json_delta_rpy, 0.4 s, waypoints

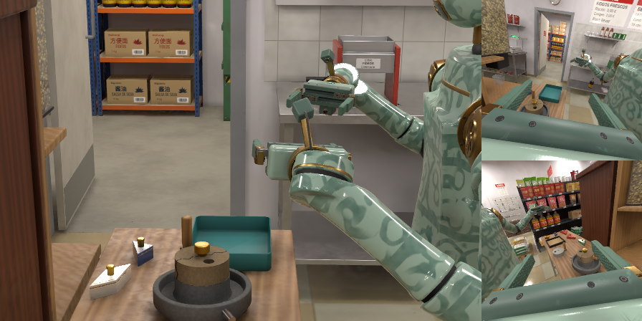R 340 -281 365, 30 95 -9, 95 -29 5, 110. L 365 251 413, 20 -98 -7, -98 -20 -8, 110. Base. Camera 325 1425 740, 10 -95 -28, -99 -11 0

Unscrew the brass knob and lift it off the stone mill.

{"right": {"position": {"x": 1.4, "y": 0.3, "z": 0.9}, "rotation": {"roll": 0.0, "pitch": 0.0, "yaw": -0.1}, "grip": 0.97}, "left": {"position": {"x": 0.3, "y": -0.1, "z": 0.8}, "rotation": {"roll": 0.0, "pitch": -0.1, "yaw": 0.0}, "grip": 0.97}, "base": {"forward": 0.1, "left": 0.0, "turn_left": 0.0}}
